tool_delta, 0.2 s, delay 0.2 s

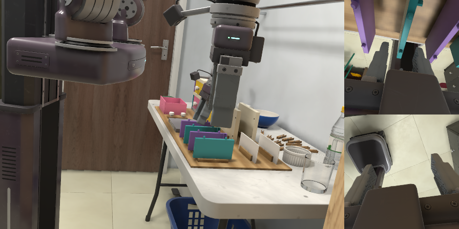R 84 103 495, 0 100 0, -8 0 -100, 94. L 127 275 1135, -30 95 -6, 19 0 -98, 43. Base. Camera 1124, 3 23 97, 99 -11 0

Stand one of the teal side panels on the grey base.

R500500500500500500500 L502500507500500500500 B500500500
